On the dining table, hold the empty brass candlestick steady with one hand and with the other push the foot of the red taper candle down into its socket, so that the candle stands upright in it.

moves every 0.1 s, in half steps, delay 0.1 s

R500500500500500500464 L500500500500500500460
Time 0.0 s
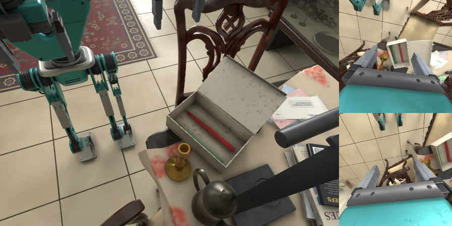C558 R439580329500600500593500536094e368536313 L508580369500600500593500536094e519537441

R506506499501506494500 L506510494499498498460
R517516494503516489500 L513524487498496497460
R531530486505528481500 L526544477495492496460
R544542480507542472500 L536562466492486495466
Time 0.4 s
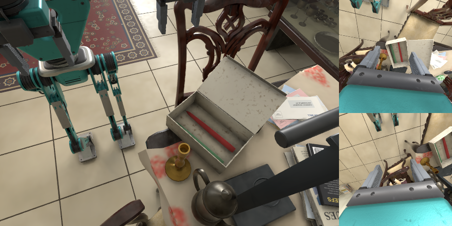C558 R442583328506600501596494528074e367537312 L510584367502600499592499538076e519537440

R552550478508550467500 L543576459491484494500
R555552475509550464500 L547580457490484492500
R557552474513550464500 L548582456490484492500
R557552474519550462500 L547582455488484491500
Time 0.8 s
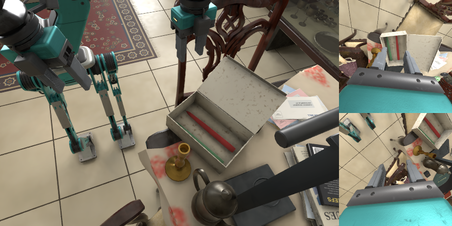C558 R453594323531595501595469491058e364543308 L520601358507599493587497549047e523541436

R556552473521550461500e488534484 L547582455488484491500
R555552475524548462500 L548580456489482493500
R555550475528546462500 L550580455489482493500
R554550474531544462500 L549580454486484492500
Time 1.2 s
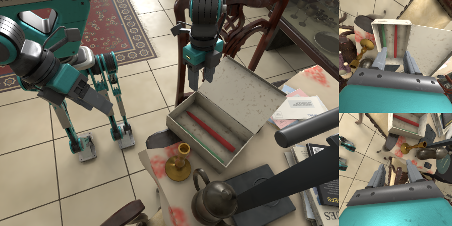C558 R466605318557582500572450452058e363552305 L531619349514598486580497560047e527543428

R554548474534540463500 L546578456487486494500
R555548475535538462500 L543572459489486493500
R553548475540536462500 L534556467490488495500
R553548475541532460500 L523538476492492498500
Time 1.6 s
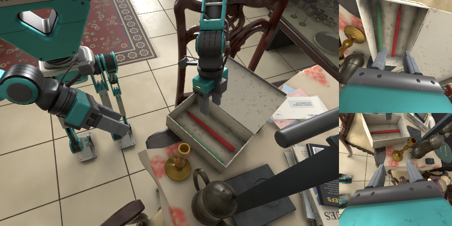C558 R478616312577563499538452421058e364565301 L540636340520596480573499569047e529547416

R554546474544530461500 L513520487496496498500
R554548474544526461500 L506506494499498498500
R549546472544524461500
R545542475544522464500
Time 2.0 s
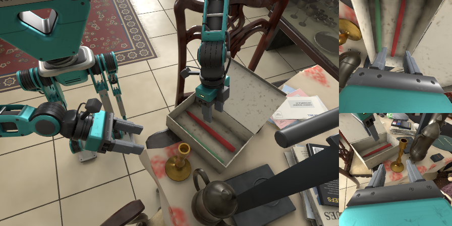C558 R489627307592539499509476403058e366592302 L543639337522595479570500571047e530548412

R536536478534516472500
R526526484523510481500
R513514490514506489500
R504504495
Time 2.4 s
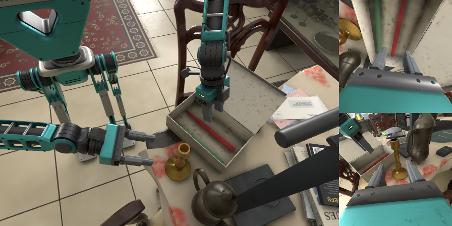C558 R496633303598522496496499400058e369611309 L543639337522595479570500571047e530548412

R502500499
R500500500500502500500
hold
R500500500
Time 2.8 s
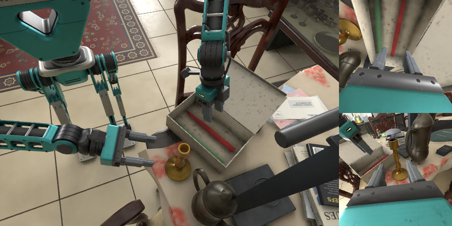C558 R496634303598521495495500400058e370614311 L543639337522595479570500571047e530548412

hold
R509502499 L503514498
R522504498 L507532493
R533506496 L512558485
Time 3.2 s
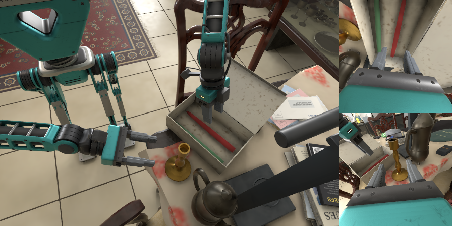C558 R497634303598521495495500400058e371614311 L543641337522595478570500571047e530549411

R537508496 L518578480
R533508496 L519580481
R528506497 L517566485
R518504498 L510548489
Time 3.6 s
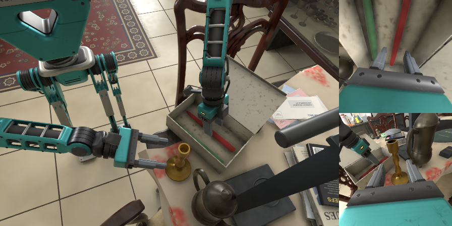C558 R505635302598521495495500400058e379610312 L547658333522595479570500571047e530555400

L506532491
R500500500 L504518495
R500500500
hold
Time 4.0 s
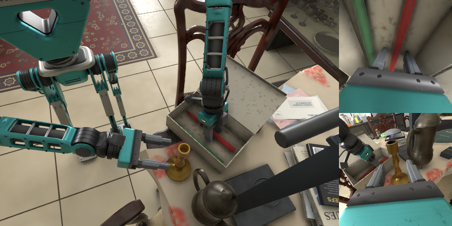C558 R507636302598521495495500400058e382609312 L548663331522595479570500571047e530559395

hold
R503500501 L501504502500500500460
R513502499 L501504502500500500460
R524506497 L501504502500500500460
R529506498
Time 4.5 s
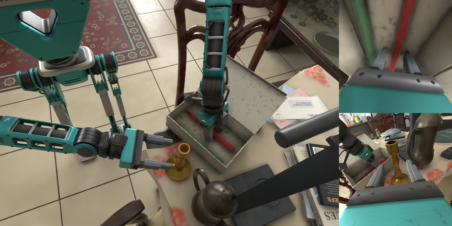C558 R508636302598521495495500400058e383608312 L548663331522595478571500571046e530559395

R529508498 L498504501500500500463
R529508498
R529508498500500500460 L501504502
R529506498500500500460
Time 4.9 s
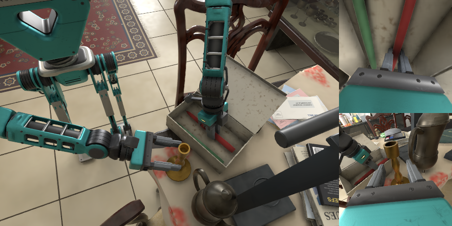C558 R515638301598521495495500400058e392604315 L548663331522595478571500571018e530559395

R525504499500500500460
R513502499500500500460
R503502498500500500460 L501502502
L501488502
